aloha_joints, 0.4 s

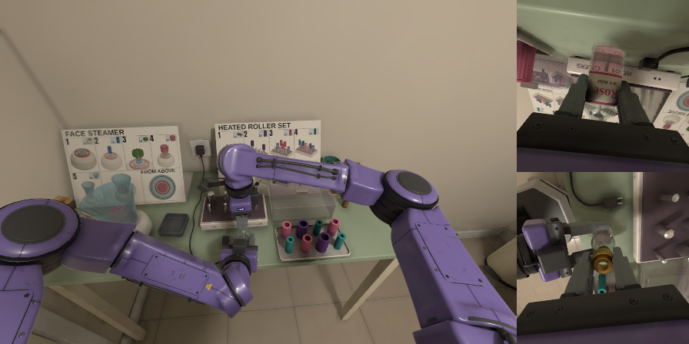R joints 94 25 93 95 -47 -116 -157, 488 -42 146, 0 0 -100, 100 -8 0, 30. L joints 104 8 53 119 -134 -89 151, 485 -42 57, 85 -22 -47, 25 97 0, 45. Torso joints 711. Base. Camera 134 -17 617, 75 -15 -64, -20 -98 0
[1.821, 0.147, 0.918, 2.071, -2.330, -1.558, 2.637, 0.48, 1.639, 0.443, 1.624, 1.650, -0.828, -2.023, -2.742, 0.32, 0.711, 0.000, 0.000, 0.000]

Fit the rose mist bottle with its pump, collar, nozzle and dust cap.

[1.821, 0.147, 0.918, 2.070, -2.331, -1.558, 2.637, 0.37, 1.615, 0.445, 1.617, 1.654, -0.862, -2.001, -2.754, 0.00, 0.711, 0.000, 0.000, 0.000]
